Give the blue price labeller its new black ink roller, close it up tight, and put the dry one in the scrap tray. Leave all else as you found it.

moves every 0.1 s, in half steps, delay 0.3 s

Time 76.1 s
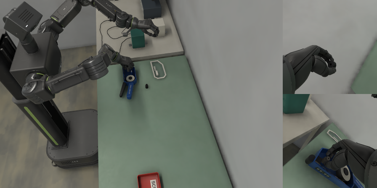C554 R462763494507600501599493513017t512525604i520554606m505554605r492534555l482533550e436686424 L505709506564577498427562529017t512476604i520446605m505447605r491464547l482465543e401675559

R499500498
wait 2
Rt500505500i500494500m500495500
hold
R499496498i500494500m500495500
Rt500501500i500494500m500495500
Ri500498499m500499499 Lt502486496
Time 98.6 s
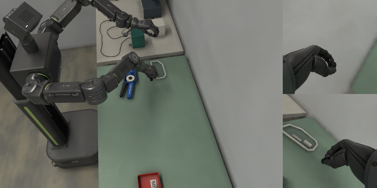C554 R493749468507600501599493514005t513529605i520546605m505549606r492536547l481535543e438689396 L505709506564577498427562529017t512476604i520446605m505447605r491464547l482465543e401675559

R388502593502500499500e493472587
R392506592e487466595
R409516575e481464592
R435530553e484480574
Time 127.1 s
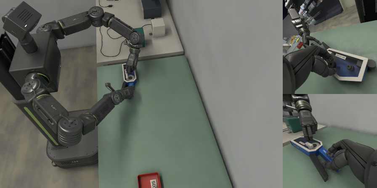C554 R462760447481576562593495535022t513522605i520557605m505557605r492533556l482533550e417700351 L468759485501600502524498597027t513481605i521441605m505441605r492464548l481465543e415700550

L497496497496392498500r500500503l500500501e482364463
L497498497496406498500r500500502l501500502
L498496501497418500500e495362396
L497496505497430500500e495408420
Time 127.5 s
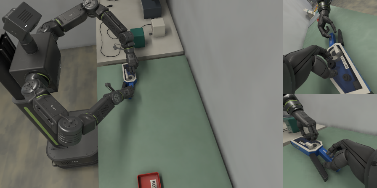C554 R462760447481576562593495535022t513522605i520557605m505557605r492533556l482533550e417700351 L468759485500600502449498586036t512485605i520437605m505436605r492465553l481466546e410684553

L497498505497440500500r500501501l500500501
L500500503497444500500l500500501e503518516
Rm499506503 L503498500499446498500e506542535
L503498500499432498500e512562539
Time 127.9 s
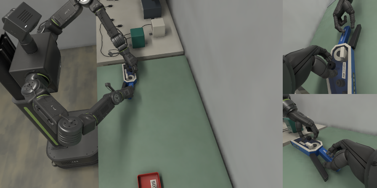C554 R462760447481576562593494535023t513522605i520557605m505557605r492533556l482533550e417700351 L467758485500600501421499561036t512485605i520437605m505436605r492466554l482466548e409667541

L503498500500408497500l500501501e523566517
L501498502500382497500
L501498502500368497500e542528441
Rm499507502 L500498500502360499500e543504408
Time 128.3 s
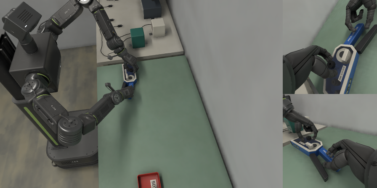C554 R462760447481576562593495535022t513522605i520557605m505557605r492533556l482533550e417700351 L467759485499600501406499533036t512485605i520437605m505436605r492466555l482467549e411675546

L499498498502358499500e540494387
L497500500503358500500e531478363
Rm499506503 L497500500503358500500e519470353
L497498500502366499500e511476362
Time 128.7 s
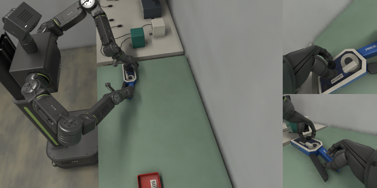C554 R462760447481576562593495535023t513522605i520557605m505557605r492533556l482533550e417700351 L468758486499600500407499463036t512485605i520437605m505436605r492466555l482467550e417678535

L499496498502384499500e505488383
L500496497502414499500e500494411
L500496497500448500500
L499498498500476500500
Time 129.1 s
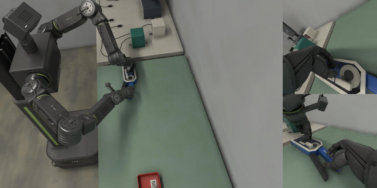C554 R462760447481576562593495535023t513522605i520557605m506557605r492533556l482533550e417700351 L468759486499600500465499406036t512485605i520437605m505436605r492466555l482467550e420674514

hold
hold
hold
L500498503500502500500t500497500i500502500m500502500
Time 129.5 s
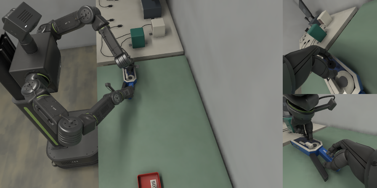C554 R462760447481576562593495535023t513522605i520557605m506557605r492533556l482533550e417700351 L468758485499600500487500401036t512485605i520437605m505436605r492466555l482467550e420674507

L501498504500504500500t500495500i500504500m500505500
Lt500495500i500504500
L500498503500504500500t500495500i500504500m500505500
Rm498505504 L498500501500506500500t500496500i500504500m500505500
Lt500495500i500504500m500505500
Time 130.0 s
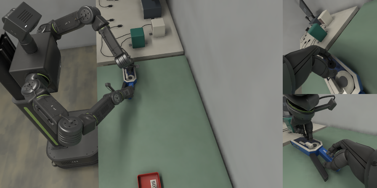C554 R462760447481576562593495535023t513522605i520557605m506557605r492533556l482533550e417700351 L468758486499600500486500401030t513482605i520439605m505439605r492466555l482467550e420673507

L498500501500506500500t500500499i500504500m500505500
L500500503500508500500t500501500i500504500m500501500e502504512
L500500503500528500500i500504500e502504530
L500500503500552500500t500494499i500501500m500503499
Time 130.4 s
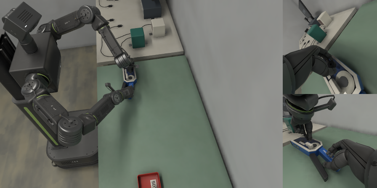C554 R462760447481576562593494535022t513522605i520557605m505557606r492533556l482533550e417700351 L468758485499600500483500401021t513478605i520444605m505445605r492466555l482467550e420673507

Rm499506502 L500500500500584500500t501488497i500503499m500506498r500500498l501500498
L500500500498610501500e484478577
L497500500498628501500t500488497i499505498r500500497l501500498e485504618
L497500500498638501500t500487497i499506498m500505498l501500498e483530646
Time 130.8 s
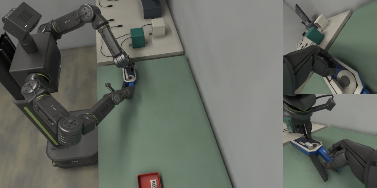C554 R462760447481576562593494535022t513522605i520557605m505556606r492533556l482533550e417700351 L468758486499600500466500406019t513478605i520446605m505446605r492466555l482467550e419672513

L498500501497640500500t500486496m500506497r500500498e476550657
L498500501499640498500i499507498r500500498l500500498
L498500501499640498500m500507497r500500498l500500498e462546627
L498500501499638498500r500500498l500500498e460544608
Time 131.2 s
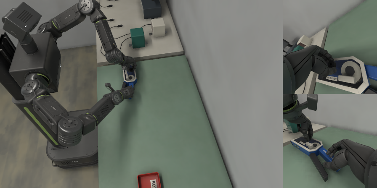C554 R462760447481576562593495535023t513522605i520557605m505557605r492533556l482533550e417700351 L468758486498600501414499449017t513476604i520446605m505447605r492467552l483467547e416674532

L498500501497632500500e466548587
L498500501497624500500r500499498l500499499
L500500500496616498500e485554547
L503500500496612498500e494590542
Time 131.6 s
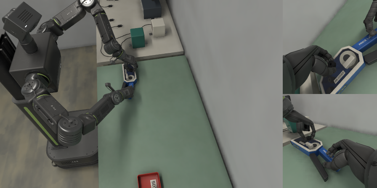C554 R462760447481576562593495535022t513522605i520557605m505557605r492533556l482533550e417700351 L468758486498600502403498523017t513476604i520446605m505447605r492467550l483467545e411681550

Rm498506503 L503500500496614498500
L501500502496622498500m500506498r499499499l500499499
L501500502496632501500
L498500501496638501500e545570445
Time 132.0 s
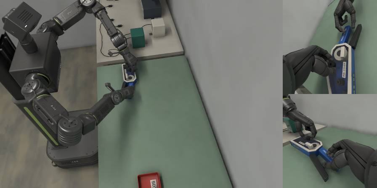C554 R462760447481576562593495535022t513522605i520557605m505557605r492533556l482533550e417700351 L468758486499600502436498576017t513477604i520446605m505447605r492466548l482466544e409692558

L497500500494640502500
L497500500496624501500e552514413
Rm499506502e505504506 L497500500497602503500e547488413
L497498500498566501500
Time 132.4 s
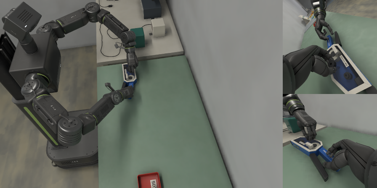C554 R462760447481576562593494535023t513522605i520557605m505557605r492533556l482533550e417700351 L468758486501600502500498600017t514476604i520445605m505447605r491465547l482465543e414705552

hold
hold
Lt499492498i499505498m500505498r500499499
Rm498506503
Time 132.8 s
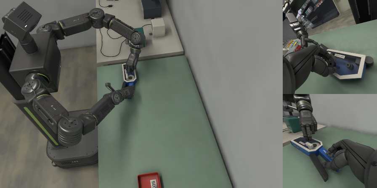C554 R462760447481576562593495535023t513522605i520557605m505557605r492533556l482533550e417700351 L468758486500600500551500586017t513476604i520446605m505447605r491465547l482465543e420703542

hold
Lt500493498i500504499m500503499
Lt500498500i500501500m500501500
L500500500500498500500t500501500i500499500m500499500
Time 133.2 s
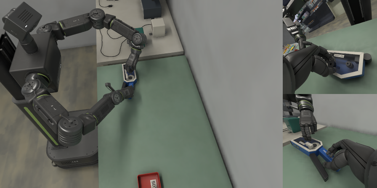C554 R462760447481576562593495535023t513522605i520557605m505557605r492533556l482533550e417700351 L468758486500600500553500585018t513477604i520446605m505447605r491464547l482465543e420703541

L500500500500496500500t500501500i500499500m500499500
L500500500500492500500t500501500i500498500m500498500
Rm499505503 L498500501500472500500t500502500i500497500m500497500
L498500501500448500500t500505500i500494500m500493500r500501501l500500501e478484542
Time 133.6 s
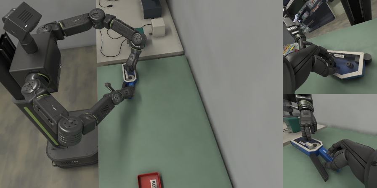C554 R462760447481576562593495535023t513522605i520557605m505557605r492533556l482533550e417700351 L468758486501600500553500585020t513478605i520445605m505446605r492464547l482465543e420703541

L498500501500414500500t500506500i500494500m500493500l500502502
L498500501500388500500r500501505l500501504
L498498501500370500500m500497500r500501504l500501503e451440568
L497498500499364498500e457408542
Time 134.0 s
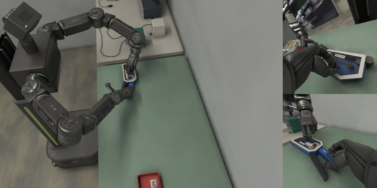C554 R462760447481576562593495535022t513522605i520557605m505557605r492533556l482533550e417700351 L468758486501600501537499593029t513482605i520440605m505440605r492465547l482466543e417701547

L499496498496376498500i500499500r500500502l500500501
L497498497495392497500l501500501e483362459
L497498497496404498500r500500502l501500501e492342404
L498496501497418500500r500500502l500500501e494362395
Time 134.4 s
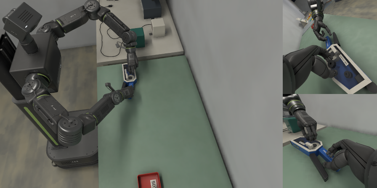C554 R462760447481576562593495535022t513522605i520557605m505557605r492533556l482533550e417700351 L468759486500600503469497595036t513485605i520437605m505436605r492466552l482467547e410689555

L498496504497430500500l500500501e495412423
L497498505498440501500r500500502l500500501
Rm498505503 L498500501497444500500l500500501e503520519
L501498502499444498500l500500501e506542537
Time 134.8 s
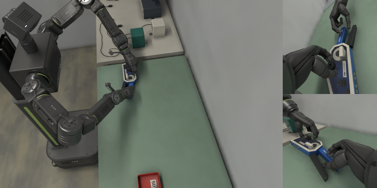C554 R462760447481576562593495535023t513522605i520557605m505557605r492533556l482533550e417700351 L468758485500600502426499568036t513485605i520436605m505436605r492466554l482467548e409668541

L503498500500430497500e514564538
L503498500500406497500e524572522
L503498500500382497500
L501496502499366498500e542530441
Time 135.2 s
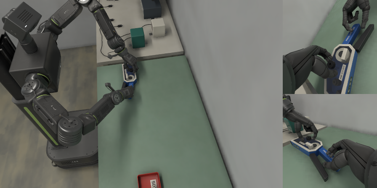C554 R462760447481576562593495535022t513522605i520557605m505557605r492533556l482533550e417700351 L467758486499600501409499542036t513485605i520436605m505436605r492466556l482467549e410672545

L498498501500360497500e542498404
L497498500502358499500e538482378
L497498500503358500500e529474362
L497498500503358500500e520472351
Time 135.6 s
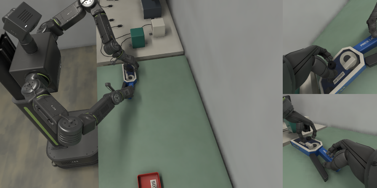C554 R462760447481576562593494535022t513522605i520557605m505556605r492533556l482533550e417700351 L468758486499600500402499480036t513485605i520436605m505436605r492466556l482467550e416678539

Rm499506502 L499498498503368500500e512482363
L499498498502388499500e507490381
L500496497502418499500e500496413
L499496498502452499500
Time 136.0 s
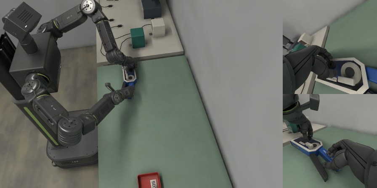C554 R462760447481576562593494535022t513522605i520557605m505557606r492533556l482533550e417700351 L468759486499600499444499417036t513485605i520436605m505436605r492466556l482467550e420674518

L500498500
L500498500500492500500
Rm498505503
hold
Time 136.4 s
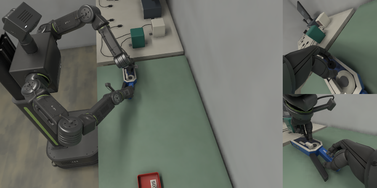C554 R462760447481576562593495535023t513522605i520557605m505557605r492533556l482533550e417700351 L468758486500600500485500401036t513485605i520436605m505436605r492466556l482467550e420674507

hold
L500500503500502500500t500495500i500504500m500505500
L500500503500504500500
Lt500495500i500504500m500505500
L500500503500504500500t500496500i500504500m500505500
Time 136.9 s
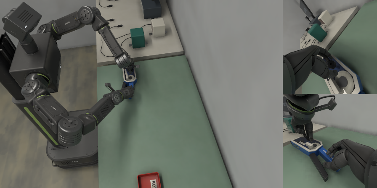C554 R462760447481576562593495535023t513522605i520557605m505557605r492533556l482533550e417700351 L468758485500600500486500401034t513484605i520437605m505437605r492466556l482467550e420674507

L500500503500504500500t500496500i500504500m500505500
L498500501500506500500t500496500i500504500m500505500
Rm499505502 Lt500496500i500504500m500505500
L498500501500510500500t500501500i500504501m500500499e503504513
